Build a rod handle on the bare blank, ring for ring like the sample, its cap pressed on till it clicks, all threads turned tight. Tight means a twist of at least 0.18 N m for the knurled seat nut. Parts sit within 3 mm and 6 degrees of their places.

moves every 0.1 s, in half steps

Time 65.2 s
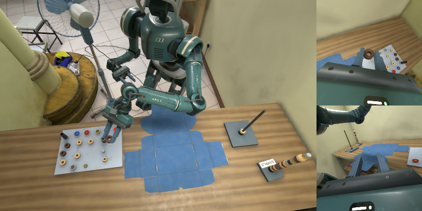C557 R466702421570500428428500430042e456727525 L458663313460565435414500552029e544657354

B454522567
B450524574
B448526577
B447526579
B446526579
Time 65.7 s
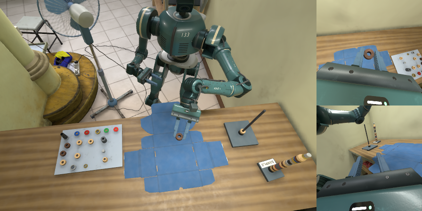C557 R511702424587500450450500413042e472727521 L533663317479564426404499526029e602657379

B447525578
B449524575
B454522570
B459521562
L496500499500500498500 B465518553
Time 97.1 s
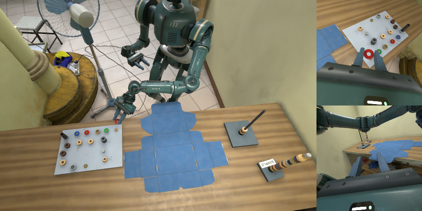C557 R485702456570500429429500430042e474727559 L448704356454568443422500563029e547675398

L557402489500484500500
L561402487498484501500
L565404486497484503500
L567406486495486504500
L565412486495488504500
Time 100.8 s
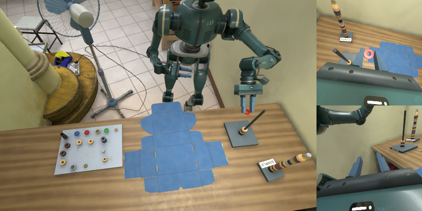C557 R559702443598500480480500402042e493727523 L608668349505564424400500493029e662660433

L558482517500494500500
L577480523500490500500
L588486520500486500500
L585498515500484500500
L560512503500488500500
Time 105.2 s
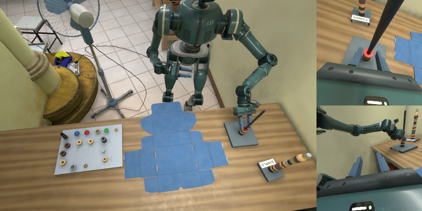C557 R559702443598500480480500402042e493727523 L631720355515564425402500481039e675681450

L480464548506502502500
L466442544506504502500
L450424521508506500500
L440416493506508500500
L435412472500508500500
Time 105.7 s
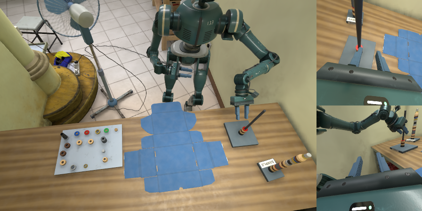C557 R559702443598500480480500402042e493727523 L620703360511568427401500486039e674676446

L439416465496506501500
L444422463494504500500
L452432465494504498500
L464450473494502498500
L480470484
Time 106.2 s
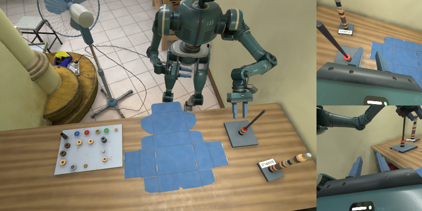C557 R559702443598500480480500402042e493727523 L607686352509564424401500489039e663670436

L492488493
hold
L500500500
hold
B501499498
B505496490
B511492478
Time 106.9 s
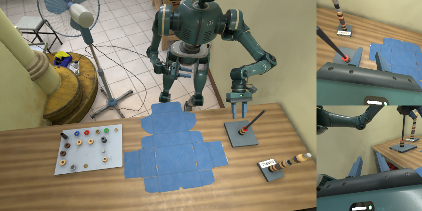C557 R558702442598500479479500402042e493727523 L605685350508564424401500490039e660670433

B518486465
B524481453
B529476442
B533472434
B536470427
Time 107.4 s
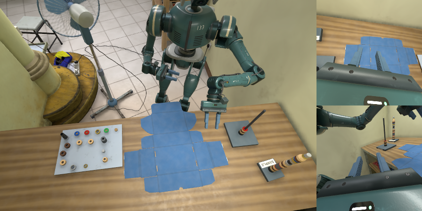C557 R532702434592500462462500408042e483727525 L562685335494564424400500508039e631670407

B538468423
B538468422
B538467422
B536469426
B533471431
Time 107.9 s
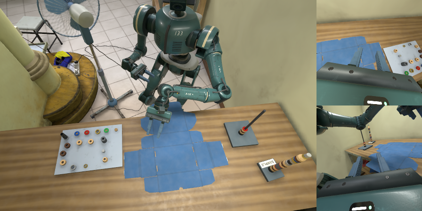C557 R494702430580500440440500420042e468727532 L497685327475564428406500533039e577670376

B530475439
B525479449
B520484460
B514490472
B507495485
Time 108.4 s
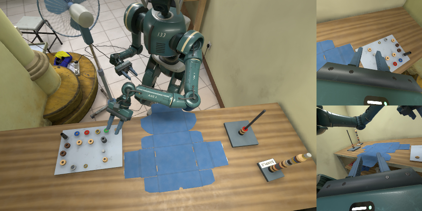C557 R464702434566500425425500434042e460727538 L447685332461564434414501551039e541670366

hold
hold
hold
hold
hold
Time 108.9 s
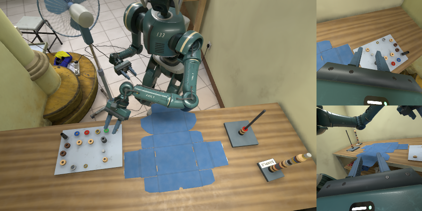C557 R463702434565500424424500435042e460727538 L446685333460564434414500552039e540670366

hold
L493512503
L485528506500502500500
L473548513500506500500
L465562514500510500500
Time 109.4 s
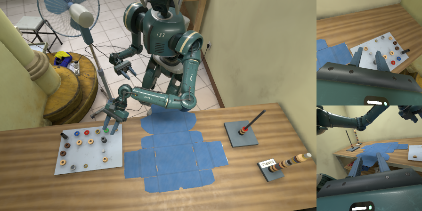C557 R463702434565500424424500435042e460727538 L441692335458564436416500554039e538672366

L456578519500514500500
L451586519500518500500
L450592519500520500500
L451590519500522500500
L456584515500522500500
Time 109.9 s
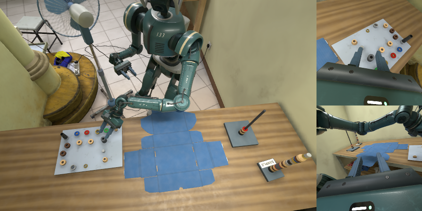C557 R463702434565500424424500435042e460727538 L429715339448565444426500568039e533681370

L465574509501518502500
L476556505501512502500
L485538501500508500500
L495518498
L499506498
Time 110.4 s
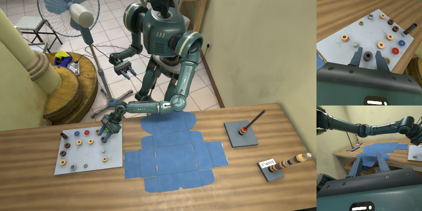C557 R463702434565500424424500435042e460727538 L424726340444565448432500574039e530685373

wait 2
L498512501
L498524501
L498538501
L500540500
L501534502
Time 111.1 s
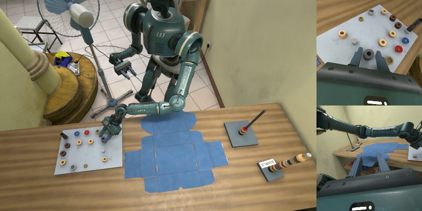C557 R463702434565500424424500435042e460727538 L424733340444565448432500574039e529688375

L500522500
hold
L500504500
hold
L500500500500500500482
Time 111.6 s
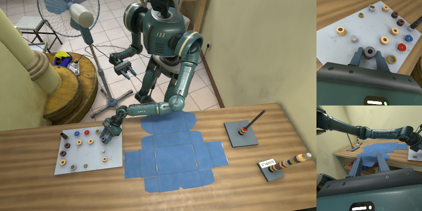C557 R463702434565500424424500435042e460727538 L424735340444564448432500574039e529689376

hold
hold
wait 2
L500500500500500500494
L500492500
L502478499
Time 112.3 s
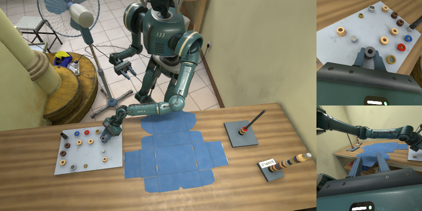C557 R463702434565500424424500435042e460727538 L424734340444564448432500574026e529689376

L501454497
L503430497500498500500
L507412495502496499500
L510404494503492497500
L516398487503490497500
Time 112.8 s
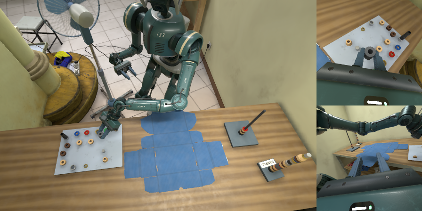C557 R463702434565500424424500435042e460727538 L426714339447566447429500571026e530681371

L521398483503490497500
L528400478505488496500
L533402474503486497500
L536406471501484497500
L541406467500484500500
